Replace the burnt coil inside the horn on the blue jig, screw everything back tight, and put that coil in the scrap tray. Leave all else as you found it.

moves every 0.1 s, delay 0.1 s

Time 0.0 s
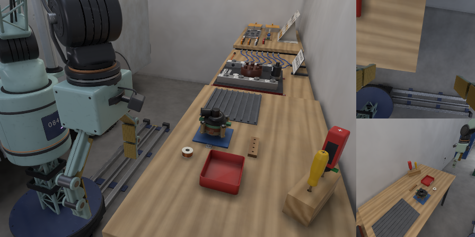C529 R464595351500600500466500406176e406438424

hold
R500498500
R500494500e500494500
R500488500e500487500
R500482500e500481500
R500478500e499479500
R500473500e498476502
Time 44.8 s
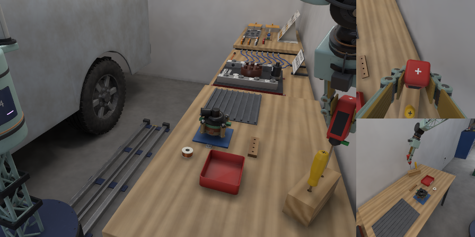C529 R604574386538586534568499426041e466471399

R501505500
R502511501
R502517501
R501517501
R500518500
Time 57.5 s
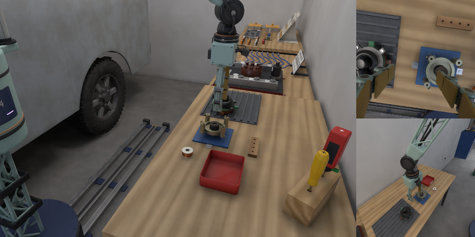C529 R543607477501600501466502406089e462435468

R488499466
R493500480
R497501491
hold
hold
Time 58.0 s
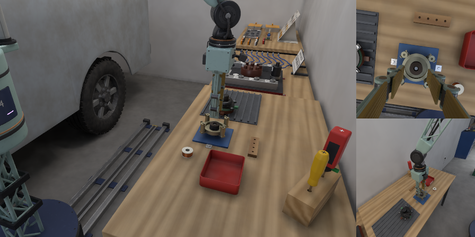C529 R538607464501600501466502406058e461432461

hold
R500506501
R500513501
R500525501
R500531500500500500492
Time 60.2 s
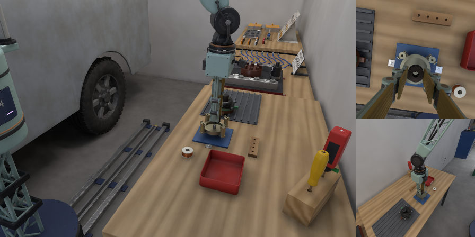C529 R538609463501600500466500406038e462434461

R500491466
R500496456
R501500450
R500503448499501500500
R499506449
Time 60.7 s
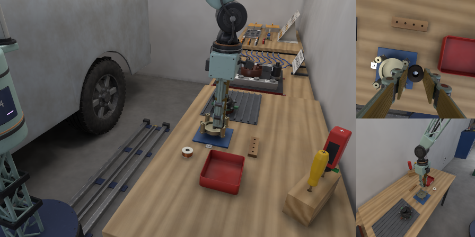C529 R538607443500600501466501406038e461433449

R500509449
R500511449
R500511450
R500510454
R500508461
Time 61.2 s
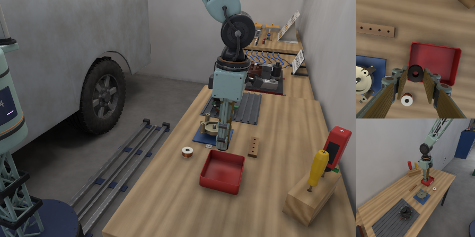C529 R538612414500600501466501406038e462439428

R500506472
R499503483
R500501493
hold
hold
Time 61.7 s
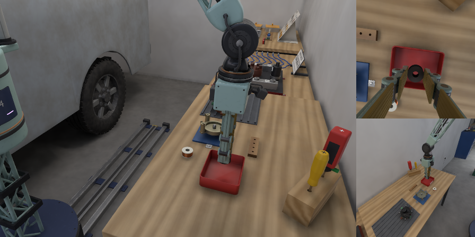C529 R538614405500600500466500406038e462441423

hold
R500504500
R500509500
R500518500
R500524500
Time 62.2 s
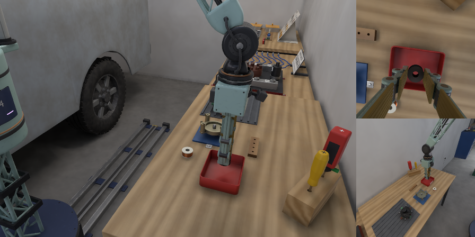C529 R538618405500600500465500406038e463444423

R500526500
R500522500
R500515501
R500510500
R500504500
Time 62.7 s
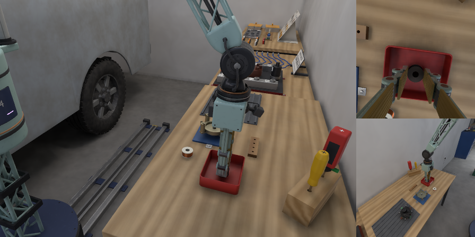C529 R538628406500600500465500406038e466451423

hold
hold
R500500500500500500513
hold
hold
hold
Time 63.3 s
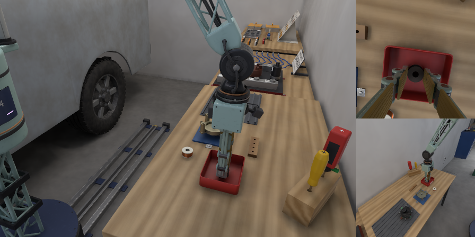C529 R538629406500600500465500406050e467451422

hold
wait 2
R500495500
R500489500
R499479501
R497474503500500500508
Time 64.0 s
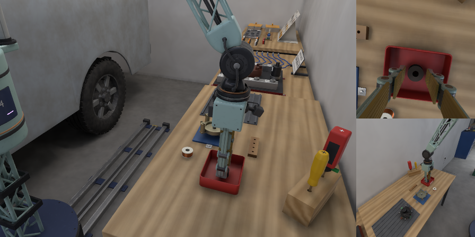C529 R538626406500600500465500406052e465448423

R490478510
R481487518
R473494527
R467496532
R465497534
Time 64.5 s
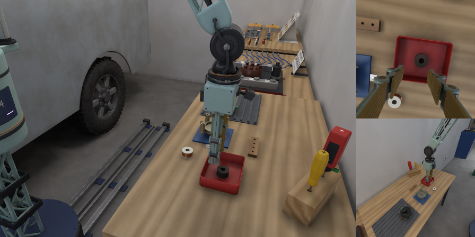C529 R529617415501600500465500406060e460435430

R465498534
R467498531
R472498527
R481499519
R488500512
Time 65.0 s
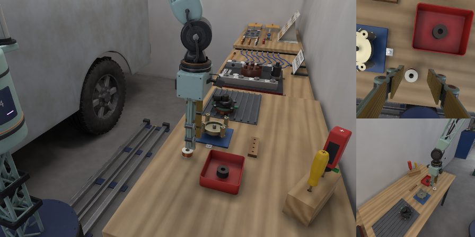C529 R514616430502600499465500406060e457427438

R495500505
R498500501
hold
hold
R500506500
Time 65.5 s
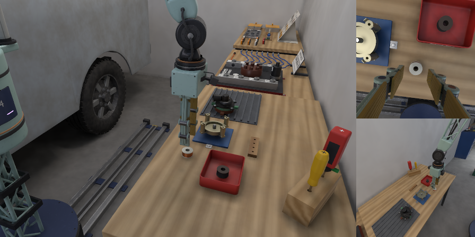C529 R510616433501600500465500406060e457426440

R500513500
R500524499
R500529499500500500490
R501527500
R501518500
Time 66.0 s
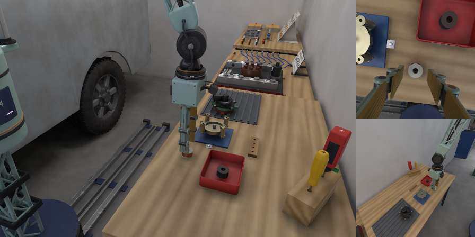C529 R510626432500600500465500406059e462436439

R500508500
hold
hold
R499499500500500500480
R500500500
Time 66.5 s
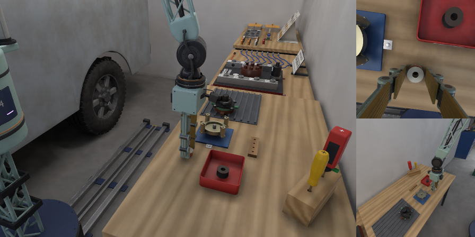C529 R510630432500600500465500406047e463437439

hold
hold
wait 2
R500494500
R501486501
R504473506
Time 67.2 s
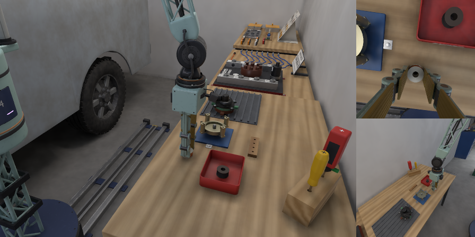C529 R511628432500600500465500406038e462435439

R509463511
R516459519
R523461525
R529471533
R532482538
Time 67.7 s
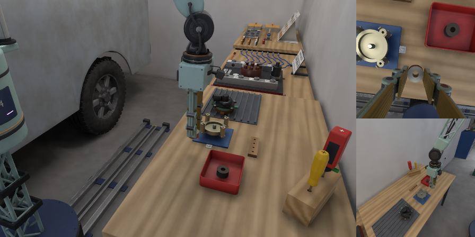C529 R518609441500600500465500406038e456425448

R535493541
R535499541
R531501535
R524501528
R515505517
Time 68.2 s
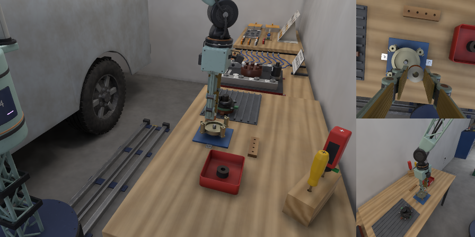C529 R535606461498600499465498406038e461432461

R508508509
R502513502
R500513500
R500509499
hold
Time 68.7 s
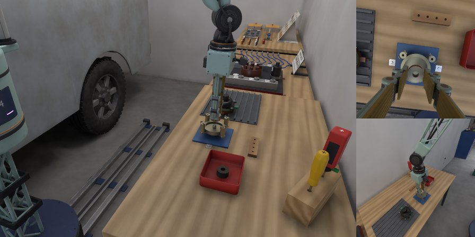C529 R539612464500600500465500406038e463436462

R500499500
hold
hold
R499504500
R499508500
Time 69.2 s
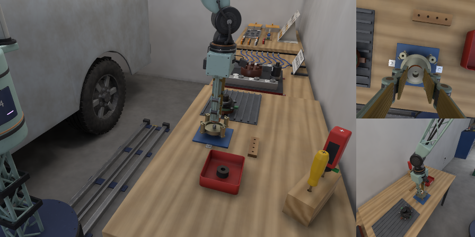C529 R539612464500600500465500406038e464436462

R500512500
R500512500
R500512500
R500511500
R500510500
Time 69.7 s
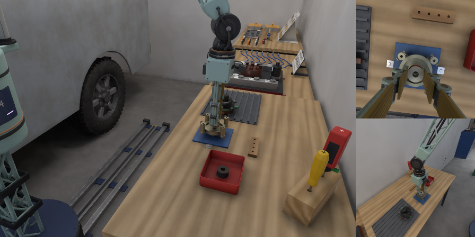C529 R538618464499600500465500406038e466441462

R500508500
hold
R500501500
hold
hold
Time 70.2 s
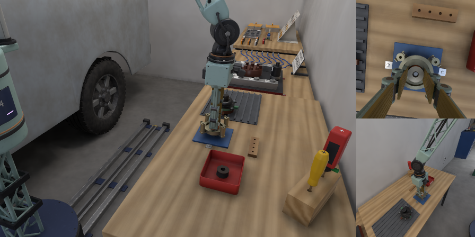C529 R538621464500600500465500406038e467442462

R499500500500500500513
hold
hold
hold
hold
hold
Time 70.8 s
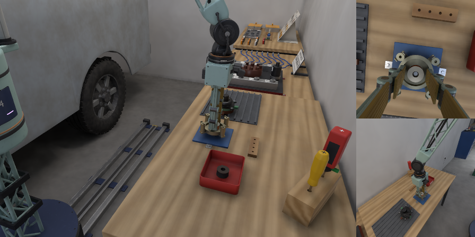C529 R538621464500600500465500406052e466442462

R500497500
R500491500
R501481501
R501472502
R504470510
R507478522
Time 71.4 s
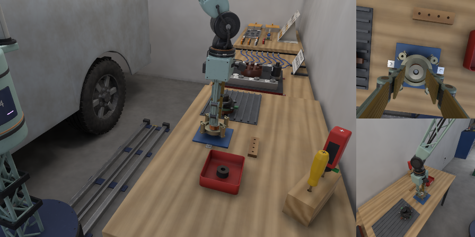C529 R539612465500600500465500406052e463435463

R513488536500500501540
R517494546500500500540
R518497551500500500540
R518499553500499500540
R519501553500499500540
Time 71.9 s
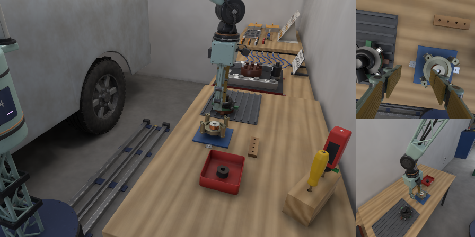C529 R546606486500600500465499406086e464439478

R519502553501500499540
R518501551501500499530
R516501547
R514501538
R509501525
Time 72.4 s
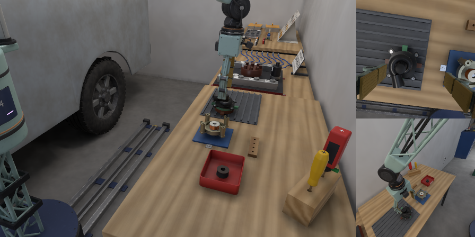C529 R556607513499600499466498406137e466451493

R505500512
R502501504
R501501501
hold
hold
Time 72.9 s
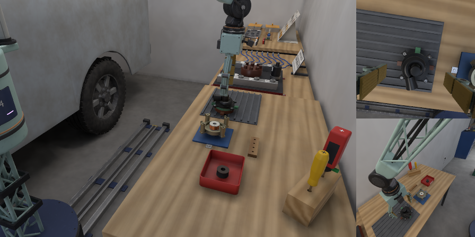C529 R558607518500600499466499406137e466452494

R499506500
R499515500
R499530500
R500541500500500499493
R500544500
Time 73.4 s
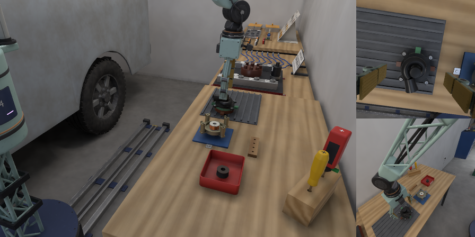C529 R557615517499600500466500406137e469459495

R500539500
R500528500
R500518500
R500509500
hold
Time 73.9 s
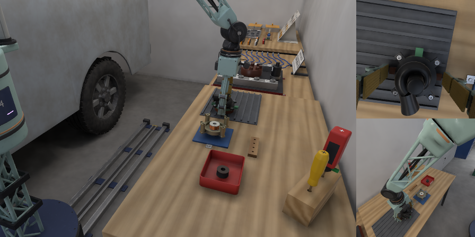C529 R557631517500600500466500406130e472469496

hold
R500499500500500500460
R500500500500500500460
R500500500500500500460
R500500500500500500460
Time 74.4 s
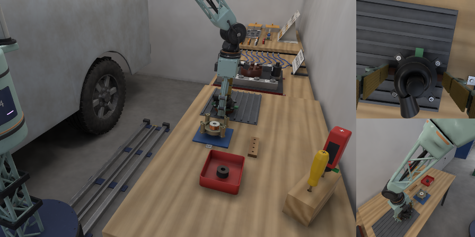C529 R558632517500600500466500406125e472468496

R500500500500500500490
R500500500500500500490
R500500500500500500490
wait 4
R500496500
R500491500
R499482498
R498477494
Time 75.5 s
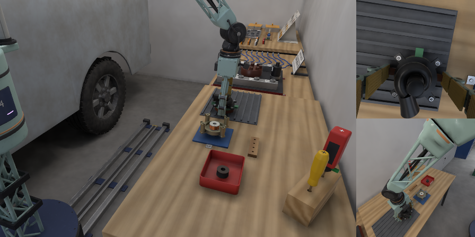C529 R557629517500600500466500406125e471465496

R495474485
R492475476
R488476466
R486477459
R484480454
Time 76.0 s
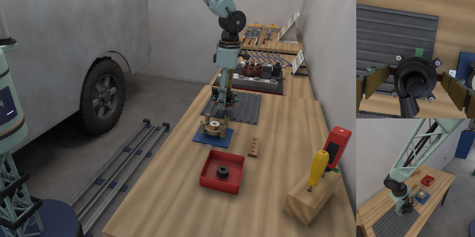C529 R553617506502600500466501406125e467450486

R483486452
R482493450
R482498450
R483500453
R485501457
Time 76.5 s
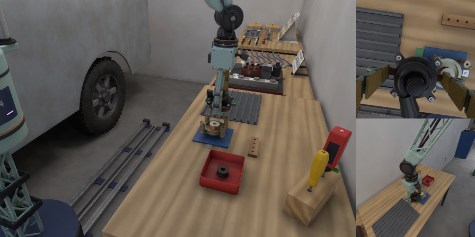C529 R544612480501600501466501406125e464439470

R488500464
R490501472
R493500482
R496499489
R498499495
